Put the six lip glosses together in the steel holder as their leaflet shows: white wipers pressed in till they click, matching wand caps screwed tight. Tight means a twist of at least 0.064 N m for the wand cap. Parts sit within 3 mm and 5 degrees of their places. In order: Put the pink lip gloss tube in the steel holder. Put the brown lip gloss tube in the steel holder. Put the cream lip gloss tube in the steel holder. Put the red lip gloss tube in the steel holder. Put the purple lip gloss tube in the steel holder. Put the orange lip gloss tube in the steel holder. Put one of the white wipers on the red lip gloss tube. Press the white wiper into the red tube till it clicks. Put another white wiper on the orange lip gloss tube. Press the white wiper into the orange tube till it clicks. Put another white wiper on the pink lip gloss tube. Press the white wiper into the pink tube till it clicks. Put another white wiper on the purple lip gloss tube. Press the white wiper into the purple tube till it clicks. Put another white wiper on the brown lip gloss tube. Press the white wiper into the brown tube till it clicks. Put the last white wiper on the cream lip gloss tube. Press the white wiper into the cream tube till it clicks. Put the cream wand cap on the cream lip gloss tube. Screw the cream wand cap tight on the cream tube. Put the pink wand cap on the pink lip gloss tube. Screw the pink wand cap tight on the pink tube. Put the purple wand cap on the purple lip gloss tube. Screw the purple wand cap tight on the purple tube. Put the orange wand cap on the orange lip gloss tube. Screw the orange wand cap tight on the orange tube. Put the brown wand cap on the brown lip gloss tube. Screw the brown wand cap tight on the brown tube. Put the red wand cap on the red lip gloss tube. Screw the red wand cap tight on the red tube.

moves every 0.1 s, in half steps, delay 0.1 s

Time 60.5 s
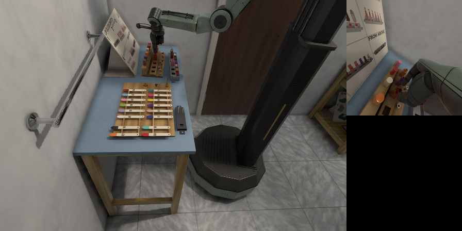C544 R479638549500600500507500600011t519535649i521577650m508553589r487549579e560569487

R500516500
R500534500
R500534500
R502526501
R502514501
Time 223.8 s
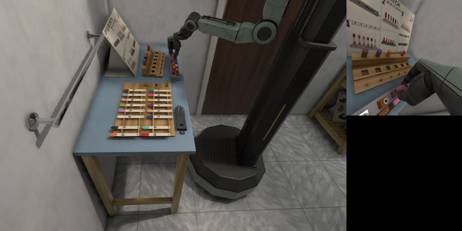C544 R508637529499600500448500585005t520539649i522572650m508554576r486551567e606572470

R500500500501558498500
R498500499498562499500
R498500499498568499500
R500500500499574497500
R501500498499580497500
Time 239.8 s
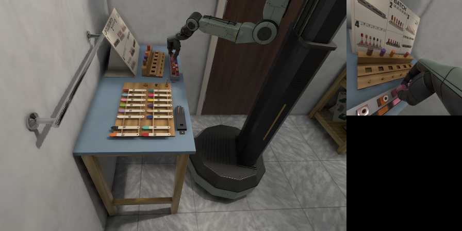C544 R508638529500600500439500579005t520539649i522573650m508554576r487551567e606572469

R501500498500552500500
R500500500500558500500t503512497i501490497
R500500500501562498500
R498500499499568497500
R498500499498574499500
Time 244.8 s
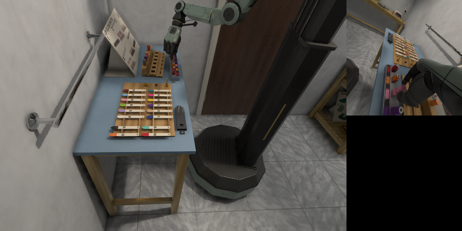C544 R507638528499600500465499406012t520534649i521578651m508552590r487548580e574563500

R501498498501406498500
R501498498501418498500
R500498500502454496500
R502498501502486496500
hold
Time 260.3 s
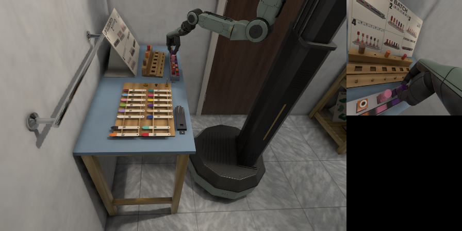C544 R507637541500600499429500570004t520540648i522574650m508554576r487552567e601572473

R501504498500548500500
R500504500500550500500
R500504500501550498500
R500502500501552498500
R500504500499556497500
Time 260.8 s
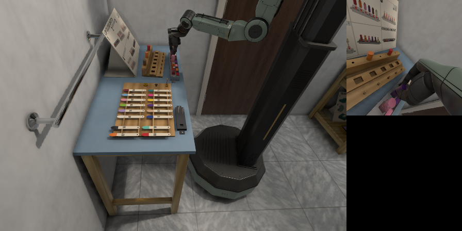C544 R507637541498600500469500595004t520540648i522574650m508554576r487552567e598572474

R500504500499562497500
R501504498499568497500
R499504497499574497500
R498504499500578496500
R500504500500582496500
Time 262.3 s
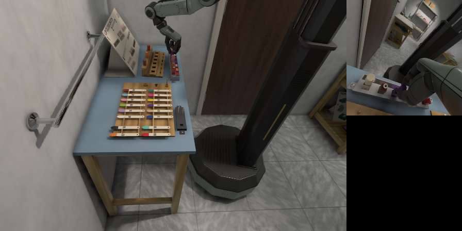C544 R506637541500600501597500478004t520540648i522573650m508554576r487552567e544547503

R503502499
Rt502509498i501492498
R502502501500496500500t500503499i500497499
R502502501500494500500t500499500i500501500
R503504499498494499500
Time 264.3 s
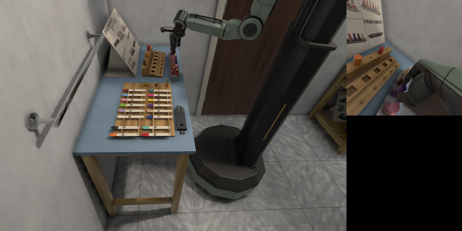C544 R507637541500600499483501599011t519535649i521577650m508553588r487549579e592571476

R500498500501448503500m500499502
R500500500501450503500
R500502500500450500500
R499500502500452500500
R499500502499454502500
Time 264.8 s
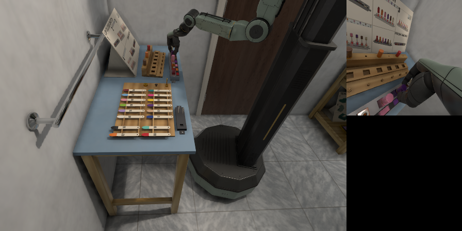C544 R507637541501600500438501578011t519535649i521577650m508552590r487549580e600572473

R500500500499454502500
R500500500499454502500
R500498500499452502500
R499498502500452500500
R499498502500450500500
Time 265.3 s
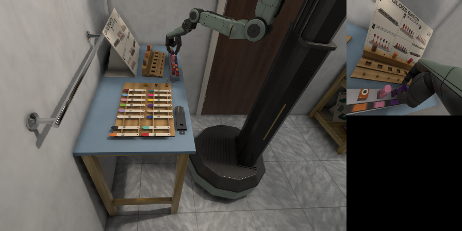C544 R507637541500600499410500543011t519535649i521577650m508552590r487549580e600572474

R500500500500450500500
R500500500500448500500
R500500500498442499500
R499500502498438499500
R500500500500434500500
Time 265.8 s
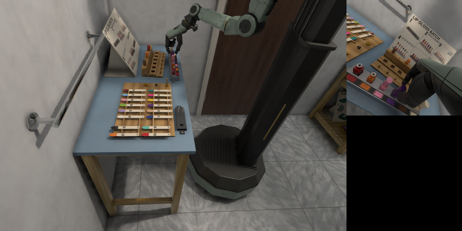C544 R506637541500600500400500492011t519535649i521577650m508552590r487549580e593571483

R500500500501426498500
R500500500499420497500
R500498500499414497500
R500500500499410497500
R500500500499410497500
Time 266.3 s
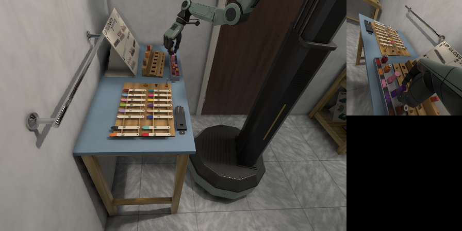C544 R506637541499600501433500425011t519535649i521577650m508552590r487549580e579565500

R499498497499410497500
R501498498500410496500
R501498498500410496500i500501500
R501496498501412498500
R501496498501440498500
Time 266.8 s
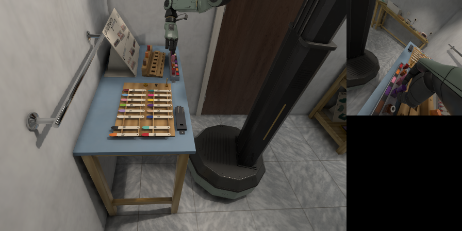C544 R506637541499600500514500401011t519535649i521578650m508552590r487549580e558550515

R501498498502476496500
hold
hold
R500500500501504498500t500501500
R500502500t500504500i500496500
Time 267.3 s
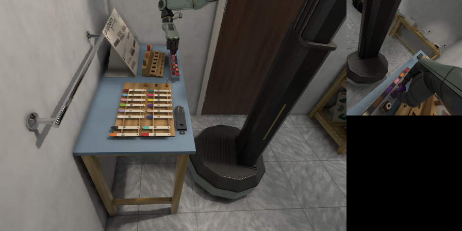C544 R507637540500600500531500405011t519535649i521578650m508552590r487549580e551545516

R500502500500506500500t500505500
R500502500500514500500i500496500
R502502501500542500500t500500499i500499500
R499500502500574500500t501504499i501495499m500500498r500500499
R502500501499588502500t501509497i501491497m500499496r500500496
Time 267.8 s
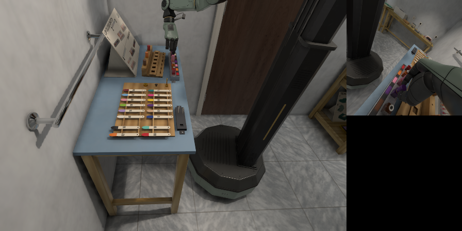C544 R506637541501600500507500400007t519538648i521575650m508552590r487549580e555547516

R502500501499590502500t502512497i502489496
R503500499499590502500m500500496r500500496
R500500500501590503500t502512497i502490497m500500496r500500497
R500502500502590501500m500500496r500500497
R502502501499588502500m500500496r500500497
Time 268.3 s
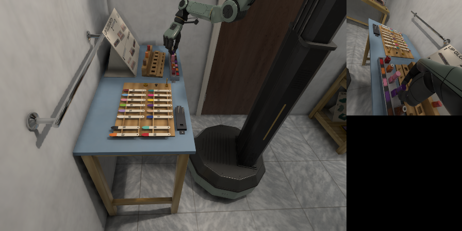C544 R506637541501600500429501430004t519540648i522573649m508552584r487549574e576563503

R503500499499586502500i501489497m500500496r500501497
R501500498502578501500
R500500500502570501500m500500497r500501497
R500500500501564503500
R500500500502560501500t503511497m500501498r500501498
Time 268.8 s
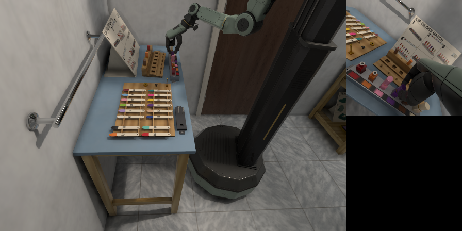C544 R507637541501600498400501498004t519540648i521573650m508552578r487550570e591570485

R502500501502554501500
R501500498504550502500m500502498r500502499
R501500498502550501500
R500500500502548501500
R500500500503548499500
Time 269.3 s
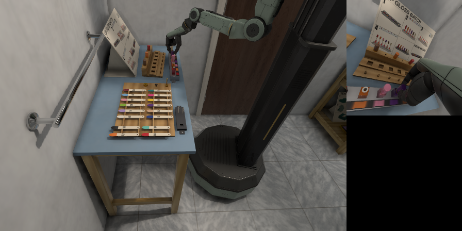C544 R507637541500600499412500547005t519540648i521573650m508554576r487552568e599572475

R501500498501546498500
R500500500500546500500
R500500500502548501500
R501500498502548501500
R501500498500550500500
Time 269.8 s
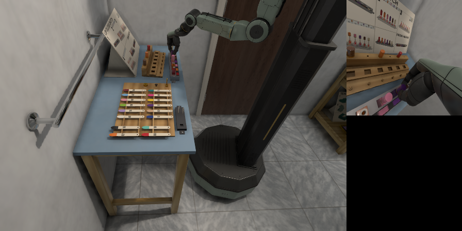C544 R507637541499600500441500581005t519540648i521573650m508554576r487552568e601572473

R500500500501552498500
R497500501501552498500
R498500499500556500500
R500500500498562499500
R500500500498568499500
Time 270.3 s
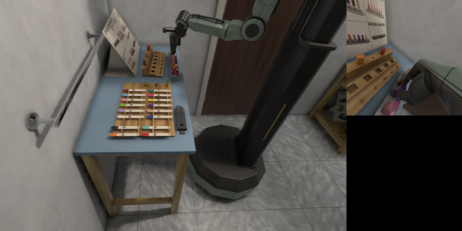C544 R507637541499600500490500599005t519540648i521573650m508554576r487552568e594572475

R498500499499574497500
R498500499499578497500
R500500500499582497500
R501500498499584497500
R499500497496586498500
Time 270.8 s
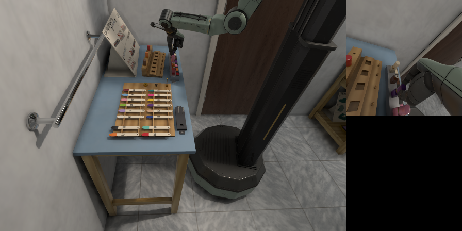C544 R507637541499600501560500580005t519540648i521573650m508554576r487552568e575567482

R498500499496586498500
R500500500496586498500
R500500500496588498500
R500498500496588498500
R500498500496582498500
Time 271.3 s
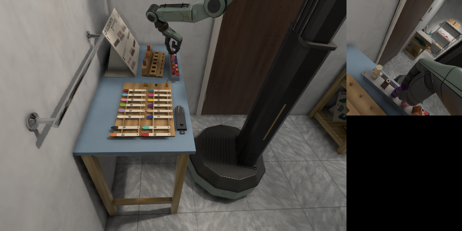C544 R507638541499600502600500510005t519540648i521573650m508554576r487552568e552555495

R500498500496552498500
R501498498496520500500
Rt503509498i501491498
Rt502505499i500495499
Rt502504499i500496499m500500501r500499500
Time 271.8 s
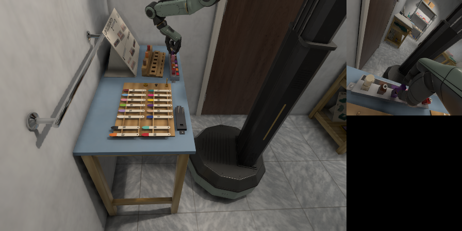C544 R507637540500600501597500478005t520540648i521574650m508554576r487552568e544547504

R499500502500500500500t501503499i500497499r500499501
R499500502500498500500t500501500i500498500
R500500500500496500500t500501500i500499500m500500499r500501500
R501500498500496500500t500499500i500500499m500500499
R501500498500492500500i500501500
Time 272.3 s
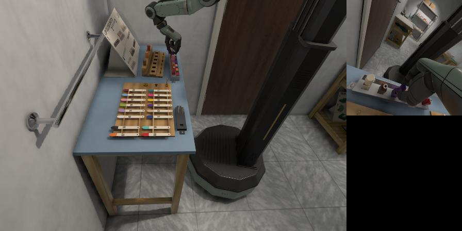C544 R507637541500600501598500479007t520538649i521574651m508554576r487552568e544547504

R500500500500462500500t500499500
R502500501500430500500t500498500i500503500
R503500499500416500500
R501500498502414501500m500500501
R500500500502414501500t500499500m500499506r500498504
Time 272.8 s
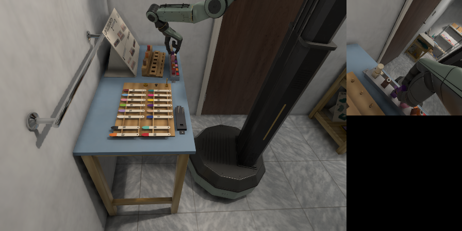C544 R507637541500600499595500532011t520536649i521578650m509554575r487552568e553556494

R502502501502412501500m500498509r500499506
R502502501502412501500t500499500r500499506
R500500500502414501500m500500503r500499506
R500498500504416502500m499500503r500498505
R500500500503418503500r500498504
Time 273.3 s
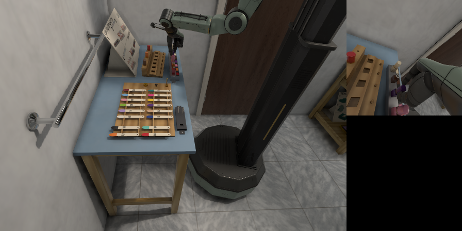C544 R507637541500600499540501592011t520535649i521578650m509552584r487550576e576568482

R499500502501424503500r500499503
R499500502501430503500m500500503
R499500502501434503500
R500500500501442503500
R500498500501448503500m500501502
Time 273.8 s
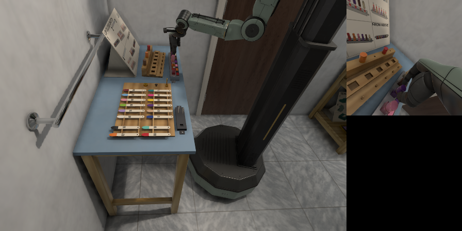C544 R507637541500600499473501596011t520535649i521578650m508552588r487549580e595572475

R499498502501450503500m500501501
R500500500499450502500
R500500500499452502500
R499500502500454500500
R500500500500454500500
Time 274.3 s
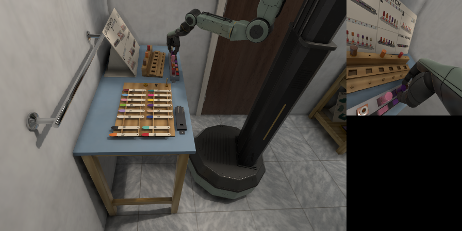C544 R507637541500600499432501573012t520535649i521578650m508553589r487549580e601572473

R500500500499454502500
R499500502499452502500
R499500502500452500500
R498500499500452500500
R498500499500450500500
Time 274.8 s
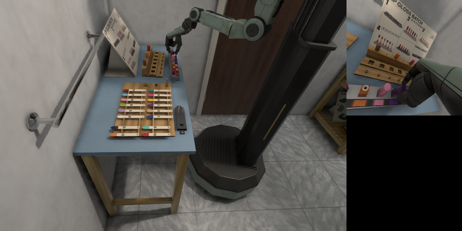C544 R507637541500600500406500535012t520535649i521578650m508553589r487549580e599572475

R500500500500448500500
R500500500498442499500
R499498502498438499500
R499500502500434500500
R500500500498426499500
